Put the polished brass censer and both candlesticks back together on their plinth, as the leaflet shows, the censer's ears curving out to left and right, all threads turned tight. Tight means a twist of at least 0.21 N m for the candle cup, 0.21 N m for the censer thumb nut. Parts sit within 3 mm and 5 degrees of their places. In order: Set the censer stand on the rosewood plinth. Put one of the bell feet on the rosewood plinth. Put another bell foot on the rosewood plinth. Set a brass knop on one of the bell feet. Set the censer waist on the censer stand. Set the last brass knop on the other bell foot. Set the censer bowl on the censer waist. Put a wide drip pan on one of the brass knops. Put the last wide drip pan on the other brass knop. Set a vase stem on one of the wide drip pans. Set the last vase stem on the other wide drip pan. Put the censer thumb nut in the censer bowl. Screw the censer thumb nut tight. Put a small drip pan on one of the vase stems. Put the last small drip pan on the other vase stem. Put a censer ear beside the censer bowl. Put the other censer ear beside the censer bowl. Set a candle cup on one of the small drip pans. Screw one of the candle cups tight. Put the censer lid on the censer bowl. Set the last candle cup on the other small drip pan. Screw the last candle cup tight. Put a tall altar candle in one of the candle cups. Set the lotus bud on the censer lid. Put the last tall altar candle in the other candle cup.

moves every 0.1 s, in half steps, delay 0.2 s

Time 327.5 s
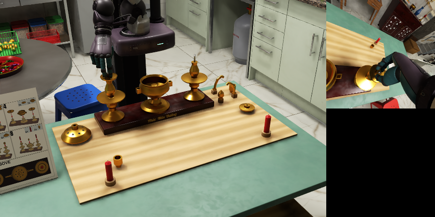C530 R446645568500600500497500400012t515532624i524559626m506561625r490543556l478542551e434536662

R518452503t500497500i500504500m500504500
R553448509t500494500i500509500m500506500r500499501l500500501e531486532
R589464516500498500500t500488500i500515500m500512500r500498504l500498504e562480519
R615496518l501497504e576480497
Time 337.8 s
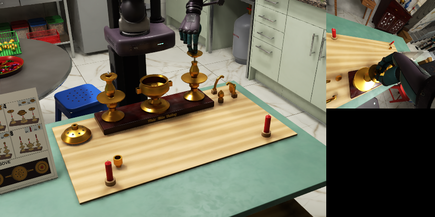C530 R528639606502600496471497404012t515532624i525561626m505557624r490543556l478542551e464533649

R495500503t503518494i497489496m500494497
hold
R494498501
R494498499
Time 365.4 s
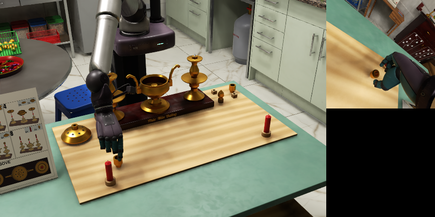C530 R458686500500600500535500406031t515515624i515579626m506544574r490540566l479539560e452581595

hold
hold
R499512504t500505500i500495500
R499526504
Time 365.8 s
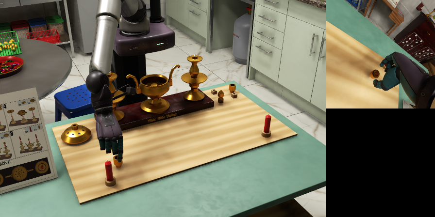C530 R458686500500600500535500406031t515515624i515579626m506544574r490540566l479539560e452581595

R499534504i500495500
R500528502t500504500i500495500
R502518502i500494500
R500506502t500503500
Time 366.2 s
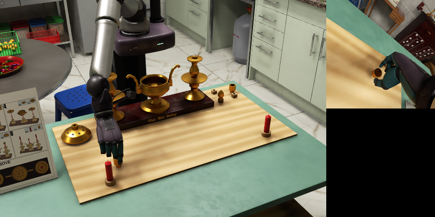C530 R458691501500600500535500406024t515520624i515574626m506544574r490540566l479539560e451584594

Rt500503500i500494500
Rt500504500i500494500
Ri500494500
Rt500504500i500498499
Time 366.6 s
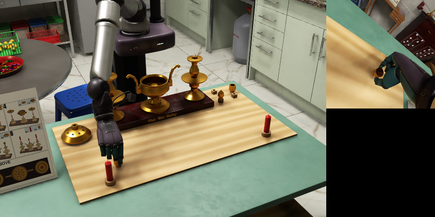C530 R458692501500600500535500406017t515524624i516567626m506544574r490540566l479539560e450585594

Ri500494498
Rt501510497i502487496m501500497r500500498l500500498
Rt502518495i503481494r500500497l501500497
Rt502520494i503480494m500500497
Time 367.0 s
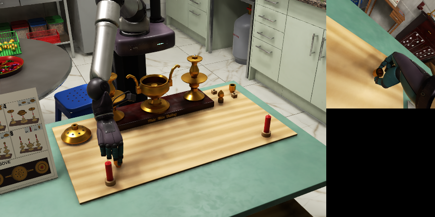C530 R458692501500600500535500406015t515525624i515565625m506544574r490540566l479539559e450585594

Rm500500497r500500497l501501497
Rt501517496i501484495m500500497r500500497
Rt501510498i501490497m500500497l500500498
R502496502t501508498i501492498m500500497r500500497l500500498
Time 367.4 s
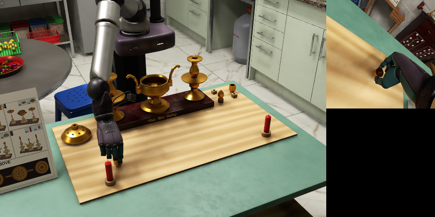C530 R458692501500600500535500406014t515525624i516564625m506544570r490540562l479540556e450585594

Rm500500497l500500498
Rm500500497r500501497l500501498
Rm500500497l500501498
hold
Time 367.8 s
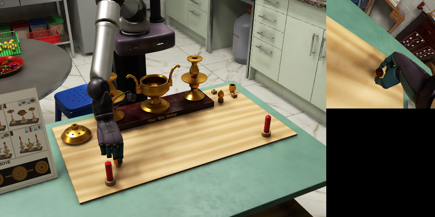C530 R458692501500600500535500406015t515525624i516564625m507544566r491540559l479540553e451585594

Rm500501498r499501499l500501498
hold
R501498504
Rm500500499r500501499
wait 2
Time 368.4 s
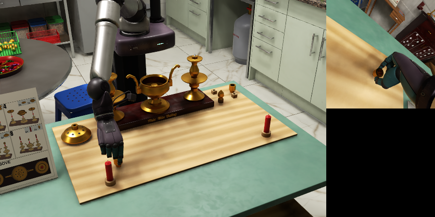C530 R458692501500600500535500406015t515525624i516564626m507545563r490541557l478542551e451585594

hold
Rt501507499i500494498r500501500
Rt500502500i500498500
Rt500499500i500501500r500499500
Rt500497500i501503500r500499500
Rt500496500i500504500
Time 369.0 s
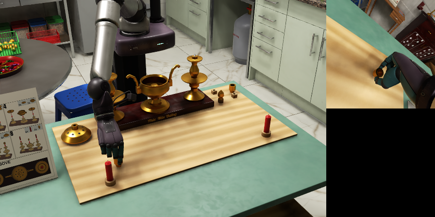C530 R458692501500600500535500406016t515524624i515565626m507545563r490543556l478542551e451585594

Ri500503500
Rt501500500i500505500m500499503r500499502l500499502
Rt500501500i500503500m500499506r500499504l500499503
Rm500500507l501498506
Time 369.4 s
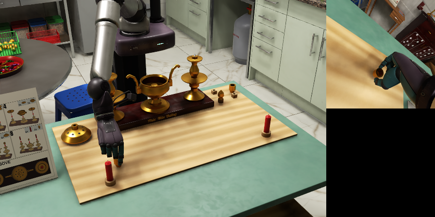C530 R458692501500600500535500406021t515521624i515569626m507545563r490542556l478542551e451585594

Rt500505500i499495500m500500509r500499508l501498507
hold
Rt500505500i500494500
Rt500499500i500493500
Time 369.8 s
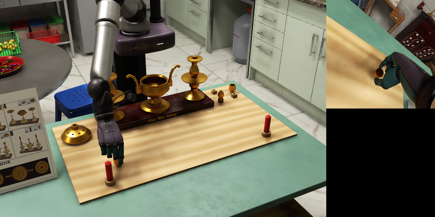C530 R458692501500600500535500406019t515523624i515570626m507544572r490540563l479539557e451585594

Rt500499500i500498500
Rt501508499i501492498m500500499r500501499
R500498502t501518496i502486495m500500497r500500497l500501498
Rt502523494i503481493l501500497
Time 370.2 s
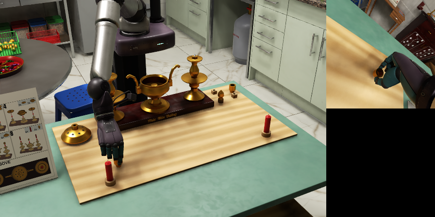C530 R458692501500600500535500406017t515523624i515565626m507544574r490540566l479539559e451585594

Rt502521494m500500497r500500497
Rt502522493i503480493m500500497r500500497l501501497
Rm500500497r500500497l500500498
Rm500500497r500500497l500500498
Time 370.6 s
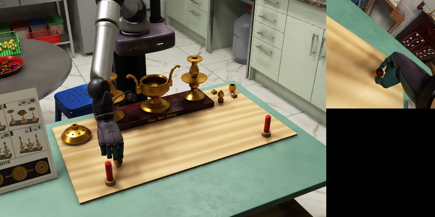C530 R458692501500600500535500406013t515526624i515564625m507544571r490540563l479539556e451585594

Rt502521494m500500497r500500497l500500498
hold
R500494502m500500497r500501498l500501498
R499476506
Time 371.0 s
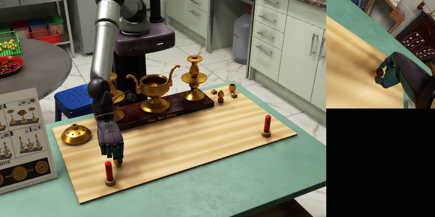C530 R458692501500600500535500406013t515526624i515564625m507544567r491540559l479539554e451585594

R498452514m500500497r499501498
R495430538
R491418561m500501498r499501499l500501499
R488410579
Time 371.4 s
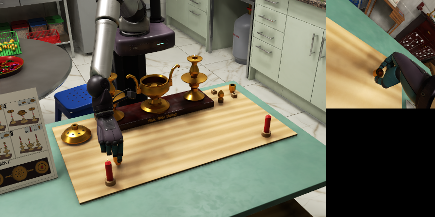C530 R458687502500600500535500406013t515526624i515564625m507544564r490541557l479540552e450579597

R487408585
R485406587r500502499l500501499
R487406585
R487406585e512416583
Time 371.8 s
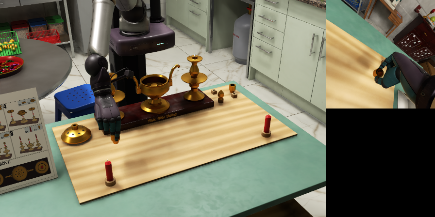C530 R456672515500600500535500406014t515526624i515564625m507545563r490542556l478541551e447561609

R487406585e517422588
R487406585e520428591
R485404587
R485406587
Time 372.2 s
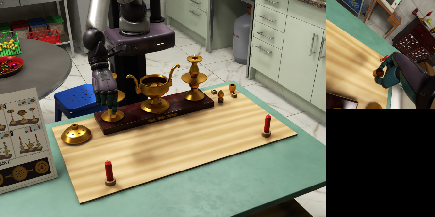C530 R453655530500600499535499406014t515526624i515564625m507545563r490543556l478542551e449546625

R485408587
R484416593
R482428600
R481450608
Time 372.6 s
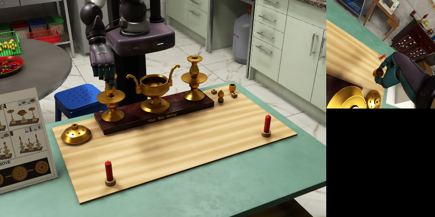C530 R450639545500600499535499406014t515526624i515564625m507545563r490543556l478542551e453536643

R481472608
R487500583
R491518551
R496520524
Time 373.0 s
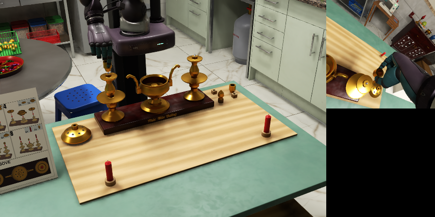C530 R447631564500600499535499406014t515526624i515564625m507545563r490543556l478542551e457531660

hold
hold
hold
hold
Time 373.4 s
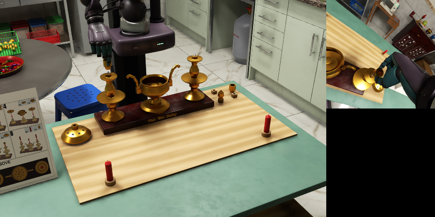C530 R446634568500600500535500406014t515526624i515564625m507545563r490543556l478542551e457531660

hold
R500500500
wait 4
R498504500
R498508500
R498510500
R498510502
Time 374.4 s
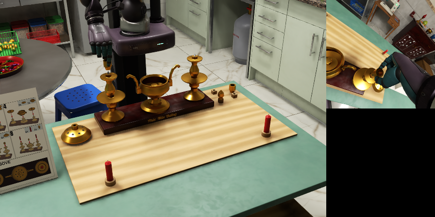C530 R446634568500600500535500406014t515526624i515564625m507545563r490543556l478542551e457531659

R500510502t503521494i503481494
R500510502
R500510502
R500508502
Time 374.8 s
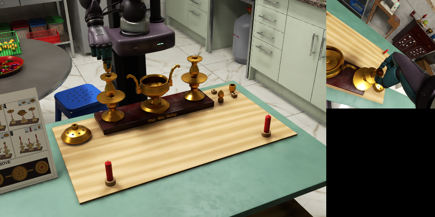C530 R446636568500600500535500406014t515526624i515564625m507545563r490543556l478542551e456531658

R500508500
R500510500
R500512500
R500500500
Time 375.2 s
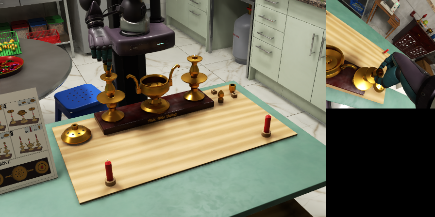C530 R446638568500600500535500406014t515526624i515564626m507545563r490543556l478542551e455531657

hold
hold
R500500500
hold
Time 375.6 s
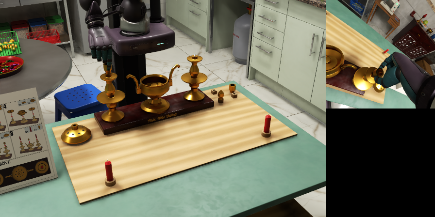C530 R446638568500600500535500406014t516526624i515564626m507545563r490543556l478542551e456531658

hold
R500500500500524500500
R500500502500548500500
R500500502500562500500
R500502502500562500500
R500502502500558500500
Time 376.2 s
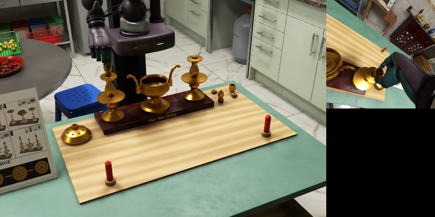C530 R446638568500600500518500402014t515526624i515564626m507545563r490543556l478542551e459531660

R500500500500554500500
R500500500500550500500
R500502500500548500500
R500502500500548502500
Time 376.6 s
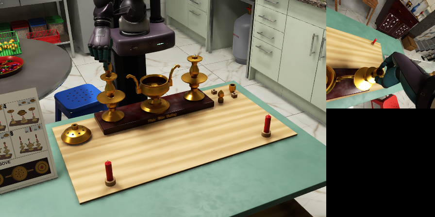C530 R446638568501600500483500401014t515526624i515564626m507545563r490543556l478542551e464530662

R500500500502550502500
R500500500502556502500
R498500500500564502500
R498498500500568502500
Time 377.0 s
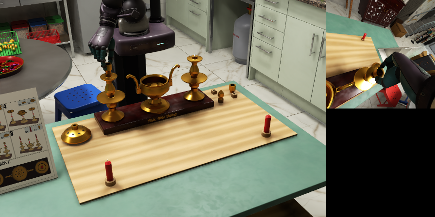C530 R446638568501600500455501411013t514526624i515564626m507545563r490543556l478542551e472531661

R500496500500568502500
R500496500500568500500
R500496500500562500500t505521493
R500496500502540500500
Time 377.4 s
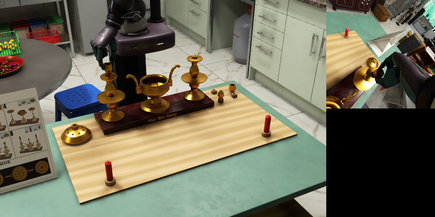C530 R446637568500600500423500436014t514526624i515564626m507545563r490543556l478542551e484534656

hold
hold
hold
R500496500500500500500t501516496i502484496
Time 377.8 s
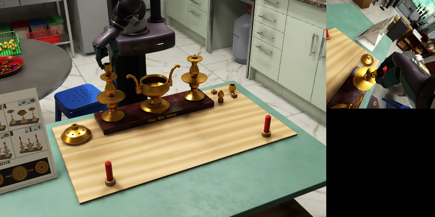C530 R446637568500600500411500455013t514527624i515565626m507545563r490543556l478542551e488536653

Rt500505499i501495499m500500501r500500501l500500501
Rt500495500i500505500m500500502r500499502l500499502
Rt498496500i503504500m500500503r500499503
Rt492498500i509501500m500500503l501499502
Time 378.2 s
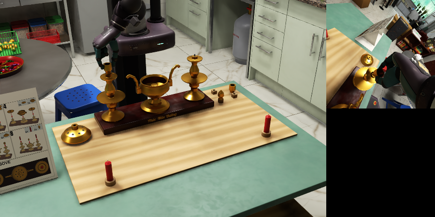C530 R446637568500600500410500455015t513526624i515566626m507545563r490543556l478542551e489536653

Rt486503500i514496500m500500503r500500502
Rt485508500i514492500l501500502
Rt491509500i509492499r500500502
Rt501511499i500490498m500500501
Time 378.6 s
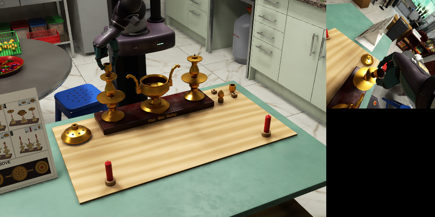C530 R446637568500600500411500455017t503524624i526566626m507545567r490542559l478541553e488536654

Rt509514499i493486496
R498500502t512515498i491485495
Rt513510500i493490497m500500501
Rt514510499l500500501
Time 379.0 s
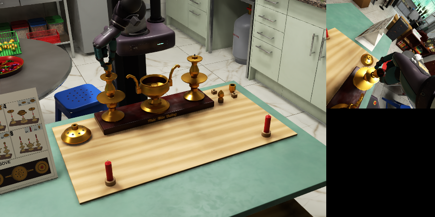C530 R446637568500600500411500455004t499533624i529557625m507545568r490542561l479541555e488536654

Rt515510498i494490496r500500501
Rt515511497i494489495
Rt514513496i493489495
Rt514514496
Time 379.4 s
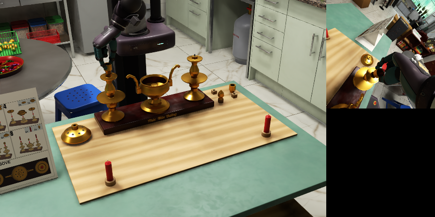C530 R446637568500600500411500455008t502530625i526560626m507545569r490542561l478541555e488536654

Rt513515495i495487495
Rt511516495i496486495m500500501
hold
Rt502499500i497502500
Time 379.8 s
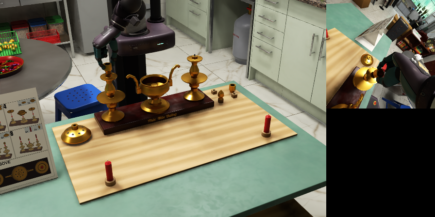C530 R446637568500600500411500455013t511526624i519564626m507545569r490542562l478541556e488536653

Rt500496500i499505500
Ri501505500
Rt494498500i506502500
Rt488502500i512498500
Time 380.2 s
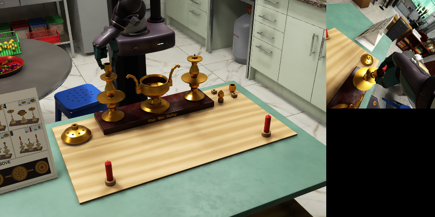C530 R446637568500600500411500455017t514524624i515568626m507545570r490542562l478541556e489536653

Rt484507500i514493500
Rt488509499i511491499
Rt497510499i504490499
Rt506513499i496488497
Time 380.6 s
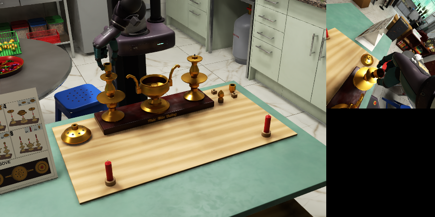C530 R446637568500600500411500455014t500526625i529565626m507545570r490542562l478541556e489536653

Rt512515499i492485496
Rt514510500i493489497
Rt513510499
Rt513510498i493490496
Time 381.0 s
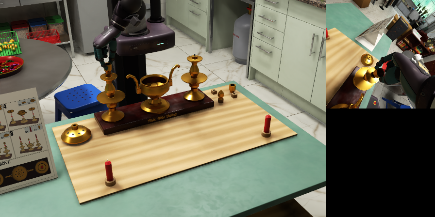C530 R446637568500600500411500455004t499532624i529557625m507545570r490542562l478541556e489536653

Rt513511497i493490495
Rt514512497i493490495
Rt514514496i494489495
Rt513515495i494488495
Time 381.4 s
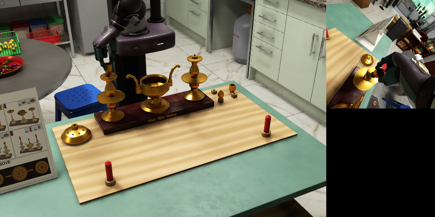C530 R446637568500600500411500455008t503529625i526559626m507545570r490542562l478541556e488536653

Rt512516495i495487495
Ri496486495
Rt502500500i496501500
Rt499497499i497504500
